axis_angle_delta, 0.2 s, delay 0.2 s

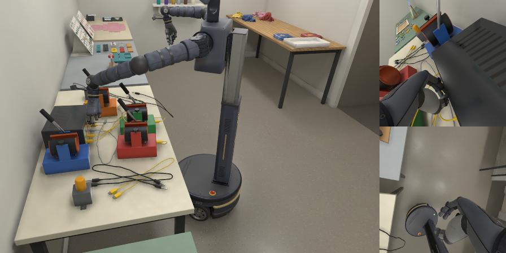R 440 -372 1131, -23 63 -74, -14 -77 -62, 28, tips 15 25 125, 24 68 125, 6 69 125, -10 40 66, -22 39 60. L 588 507 893, 16 -14 -98, 44 -87 20, 6, tips 14 -36 124, 23 -57 125, 5 -57 125, -10 -43 56, -22 -42 51. Base. Camera -279 1679 1711, 21 -83 -52, -96 -27 4

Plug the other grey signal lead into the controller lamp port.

right position: 0.1 0.1 0.0; rotation: -0.49 0.87 0.03 0.1; gripper: 2.9; thumb: 0.0 0.0 0.0; index: 0.0 0.0 0.0; middle: 0.0 -0.1 0.0; ring: 0.0 0.1 -0.1; little: 0.0 0.0 -0.1
left position: 0.6 0.3 0.0; rotation: 0.33 -0.94 0.12 0.3; gripper: 0.0; thumb: 0.5 -2.1 -0.8; index: -0.2 1.1 -0.4; middle: 0.0 1.1 -0.5; ring: 0.0 0.1 0.0; little: 0.1 0.0 0.1
base: 0.0 0.0 0.0
